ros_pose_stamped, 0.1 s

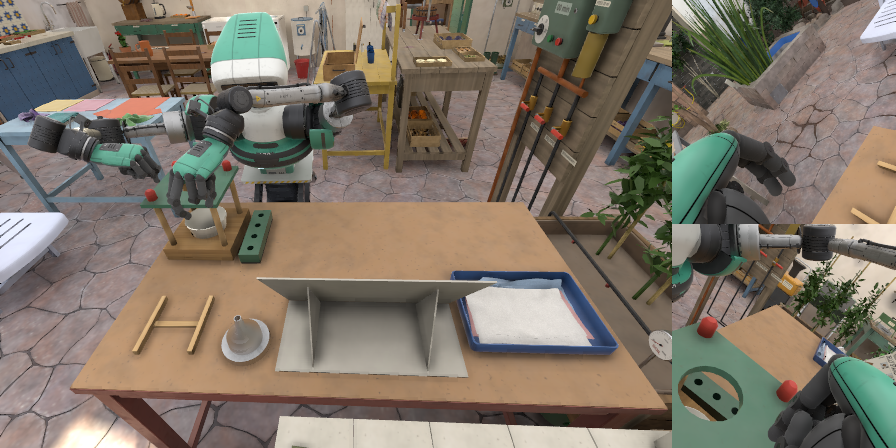R 459 -217 278, -14 28 -95, -15 94 30, 0, tips 21 44 80, 17 48 125, 6 44 75, -10 40 66, -22 38 59. L 650 -20 327, 18 -12 -98, -84 49 -22, 43, tips 15 -18 124, 24 -76 126, 6 -76 126, -10 -40 66, -22 -40 59. Base. Camera 1163 283 696, -77 -3 -63, -2 100 -3
right_pose: {position: {x: 0.4588, y: -0.2165, z: 0.2784}, orientation: {x: 0.086, y: -0.984, z: -0.148, w: 0.057}}
right_gripper: {position: 0.0000}
right_thumb: {thumb_x: 0.0214, thumb_y: 0.0440, thumb_z: 0.0803}
right_index: {index_x: 0.0175, index_y: 0.0481, index_z: 0.1247}
right_middle: {middle_x: 0.0058, middle_y: 0.0439, middle_z: 0.0747}
right_ring: {ring_x: -0.0101, ring_y: 0.0402, ring_z: 0.0660}
right_little: {little_x: -0.0224, little_y: 0.0384, little_z: 0.0595}
left_pose: {position: {x: 0.6500, y: -0.0200, z: 0.3270}, orientation: {x: -0.496, y: 0.862, z: -0.096, w: 0.050}}
left_gripper: {position: 0.0427}
left_thumb: {thumb_x: 0.0150, thumb_y: -0.0180, thumb_z: 0.1244}
left_index: {index_x: 0.0238, index_y: -0.0756, index_z: 0.1258}
left_middle: {middle_x: 0.0063, middle_y: -0.0757, middle_z: 0.1259}
left_ring: {ring_x: -0.0099, ring_y: -0.0403, ring_z: 0.0661}
left_little: {little_x: -0.0218, little_y: -0.0396, little_z: 0.0594}
base: {forward: 0.0000, left: 0.0000, turn_left: 0.000}

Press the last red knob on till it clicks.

right_pose: {position: {x: 0.4581, y: -0.2451, z: 0.2719}, orientation: {x: 0.086, y: -0.984, z: -0.146, w: 0.059}}
right_thumb: {thumb_x: 0.0218, thumb_y: 0.0435, thumb_z: 0.0808}
right_index: {index_x: 0.0175, index_y: 0.0482, index_z: 0.1247}
right_middle: {middle_x: 0.0057, middle_y: 0.0436, middle_z: 0.0754}
right_ring: {ring_x: -0.0101, ring_y: 0.0401, ring_z: 0.0665}
right_little: {little_x: -0.0224, little_y: 0.0384, little_z: 0.0594}
left_pose: {position: {x: 0.6504, y: -0.0201, z: 0.3261}, orientation: {x: -0.496, y: 0.862, z: -0.096, w: 0.050}}
left_gripper: {position: 0.0423}
left_thumb: {thumb_x: 0.0152, thumb_y: -0.0188, thumb_z: 0.1244}
left_index: {index_x: 0.0237, index_y: -0.0757, index_z: 0.1258}
left_middle: {middle_x: 0.0063, middle_y: -0.0757, middle_z: 0.1258}
left_little: {little_x: -0.0216, little_y: -0.0396, little_z: 0.0595}
base: {forward: -0.0002, left: 0.0000, turn_left: 0.000}
